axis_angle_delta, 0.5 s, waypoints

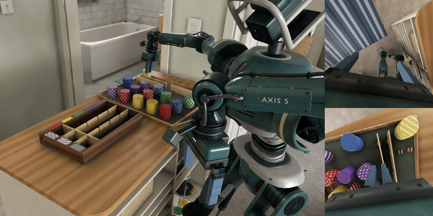R 194 -789 112, 9 -11 -99, -80 -61 -1, 15. L 370 259 252, 0 0 -100, 0 -100 0, 110. Base. Camera 609 661 659, -30 -84 -46, -95 31 6

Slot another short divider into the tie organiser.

right position: -0.9 -1.0 -2.1; rotation: -0.95 0.11 -0.28 0.5
left position: 0.0 0.0 0.0
base: 0.0 0.0 0.0
